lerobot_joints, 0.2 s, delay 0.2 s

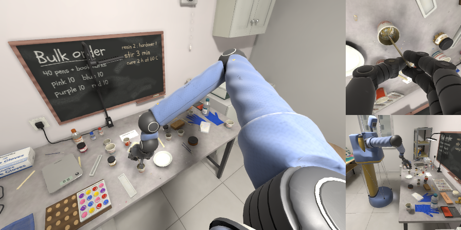R joints 100 45 -123 133 -55 -43 114, 661 -183 110, 54 9 -84, 47 80 38, 0, tips 0 -6 176, 15 8 177, -15 7 177. Torso joints 700. Base. Head -34 36. Camera 128 -57 772, 67 -46 -59, -57 -82 0
{"j1.pos": 100.2, "j2.pos": 44.7, "j3.pos": -122.5, "j4.pos": 133.1, "j5.pos": -55.2, "j6.pos": -43.1, "j7.pos": 114.1, "grip.pos": 0, "thumb_x.pos": 0.0, "thumb_y.pos": -6.0, "thumb_z.pos": 176.0, "index_x.pos": 15.2, "index_y.pos": 8.4, "index_z.pos": 177.5, "middle_x.pos": -15.2, "middle_y.pos": 7.3, "middle_z.pos": 177.2, "t1.pos": 700.1, "forward.pos": 0.0, "left.pos": 0.0, "turn_left.pos": 0.0, "pan.pos": -34.4, "tilt.pos": 35.6}

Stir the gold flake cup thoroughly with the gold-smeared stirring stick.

{"j1.pos": 100.2, "j2.pos": 41.8, "j3.pos": -122.7, "j4.pos": 134.2, "j5.pos": -57.2, "j6.pos": -44.4, "j7.pos": 118.7, "grip.pos": 0, "thumb_x.pos": 0.0, "thumb_y.pos": -2.7, "thumb_z.pos": 174.7, "index_x.pos": 15.2, "index_y.pos": 3.7, "index_z.pos": 175.5, "middle_x.pos": -15.2, "middle_y.pos": 5.7, "middle_z.pos": 176.1, "t1.pos": 701.7, "forward.pos": 0.0, "left.pos": -0.1, "turn_left.pos": -0.1, "pan.pos": -34.3, "tilt.pos": 35.6}
